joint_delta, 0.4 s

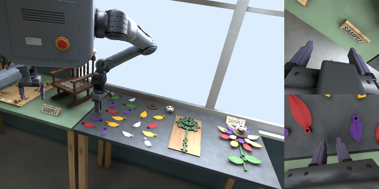R joints 65 42 -117 114 -54 -34 89, 275 -194 35, 1 0 -100, -92 39 0, 27. L joints -24 16 -25 132 14 -104 15, 250 170 123, 0 0 -100, 0 -100 0, 94. Torso joints 509. Base. Camera -874 -181 739, 87 -21 -45, -17 -98 13

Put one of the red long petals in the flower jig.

R521550498507510523436500 L500500499500500500501500 B500500500
